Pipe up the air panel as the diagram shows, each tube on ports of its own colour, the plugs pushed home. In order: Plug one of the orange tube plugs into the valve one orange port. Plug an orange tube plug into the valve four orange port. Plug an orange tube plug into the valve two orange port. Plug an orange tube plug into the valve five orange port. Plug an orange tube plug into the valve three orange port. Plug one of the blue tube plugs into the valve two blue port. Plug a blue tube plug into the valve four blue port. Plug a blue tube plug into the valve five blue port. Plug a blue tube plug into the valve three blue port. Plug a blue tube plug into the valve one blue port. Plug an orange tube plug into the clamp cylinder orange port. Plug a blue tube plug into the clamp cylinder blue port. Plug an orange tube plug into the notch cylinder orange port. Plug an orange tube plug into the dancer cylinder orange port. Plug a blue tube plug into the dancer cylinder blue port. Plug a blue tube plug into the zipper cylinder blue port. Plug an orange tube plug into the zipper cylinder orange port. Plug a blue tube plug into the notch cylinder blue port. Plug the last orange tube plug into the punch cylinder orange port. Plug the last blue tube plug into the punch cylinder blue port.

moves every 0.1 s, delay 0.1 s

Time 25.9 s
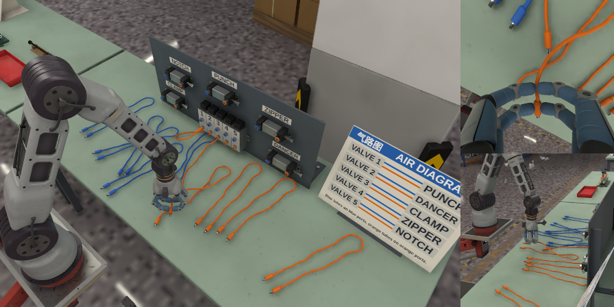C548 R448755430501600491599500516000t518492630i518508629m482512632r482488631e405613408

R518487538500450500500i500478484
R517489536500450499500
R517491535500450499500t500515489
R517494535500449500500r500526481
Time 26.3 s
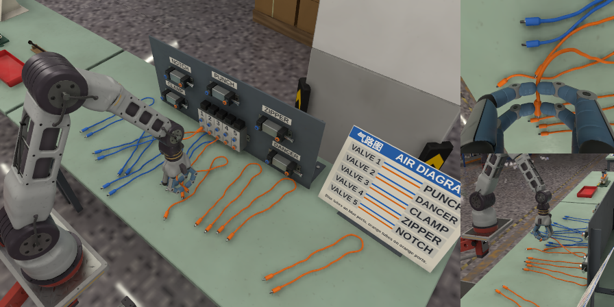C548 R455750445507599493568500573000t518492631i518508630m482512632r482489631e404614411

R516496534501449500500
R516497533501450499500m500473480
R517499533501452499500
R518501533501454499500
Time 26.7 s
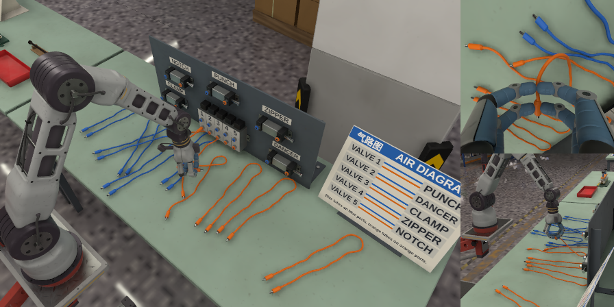C548 R463748462511599501489500599000t518492631i518507629m482512632r482489631e407619418

R519507533501459499500
R520513533501466499500
R522517532500474500500
R522517530500481500500t501514489i500482487m500472480r500527481
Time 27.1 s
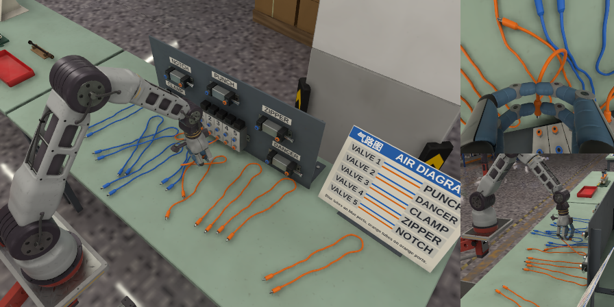C548 R471751475510599507441500581000t518494630i518504628m482512632r482489631e413625423

R520516525501488500500
R517512521501493499500
R512508515m500472479
R507504510501499500500t499514489
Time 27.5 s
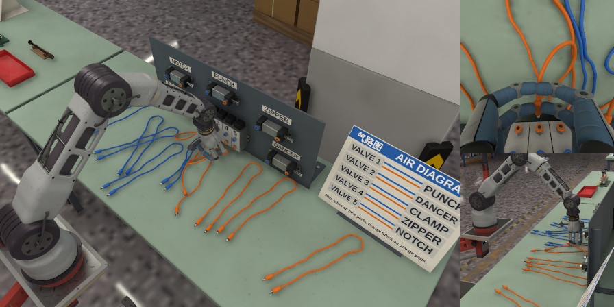C548 R480757486508599509426500567000t519494630i518504628m482512633r482489632e420636431

R504501504
R502500502
R501500501500500499500i500481486
R500500500
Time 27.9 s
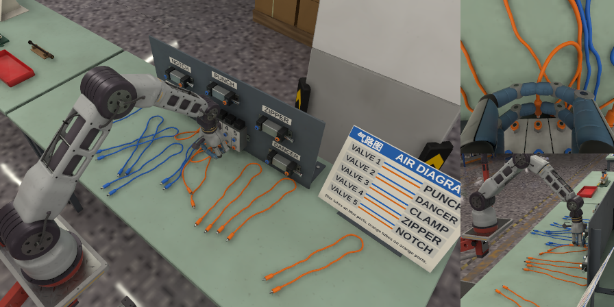C548 R482758488508599509425500566000t518494630i518504628m482512633r482489632e422638432

hold
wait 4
Rm500471478
R499499499500501500500
R498496497500504500500
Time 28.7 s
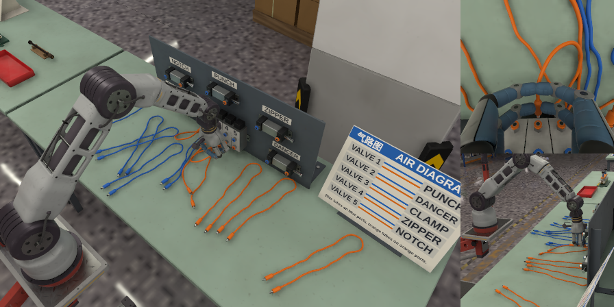C548 R482758488509599509425500566000t518494630i518504628m482512633r482489632e421638432

R494489493500510500500
R487478486500519501500
R482474479499527501500
R481478473499532501500
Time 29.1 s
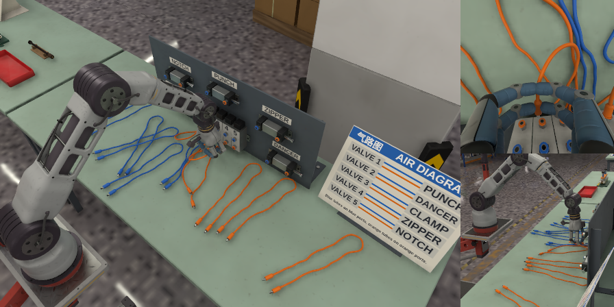C548 R479753485510599508436500577000t518494630i518504628m482512633r482489632e418633429

R481488469499535501500
R482499465499539501500
R482507463500541501500
R482509462500541500500
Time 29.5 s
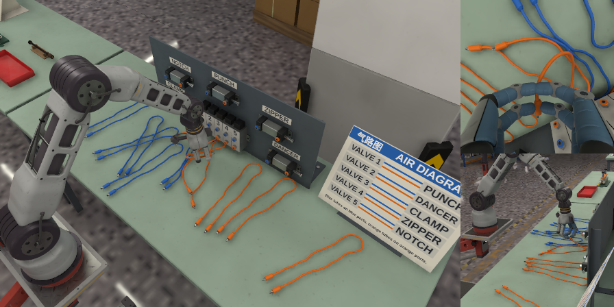C548 R471748472511599502484500599000t518494630i518504628m482512633r482489632e411623422

R482509462499541500500t500510492i500485490m500475482r500523485
R482509462499541501500t500506496i500491495m500481488r500517490
R482509462500541501500t501501498i500498498m500487492r500511494
R483509462500541501500t501498500i500502501m500492495r500507497
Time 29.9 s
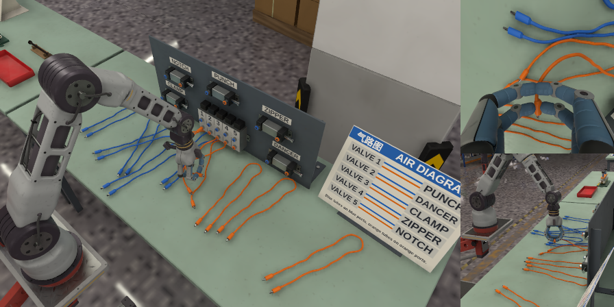C548 R461752453509599495552500586000t518494630i518504628m482512633r482489632e408618415

R483509462500541501500i500503501
R482509462500541500500
R482509462500541500500t500502498i500498499m500489494r500510495
R483509462500541501500t500508494i500489493m500480487r500519488
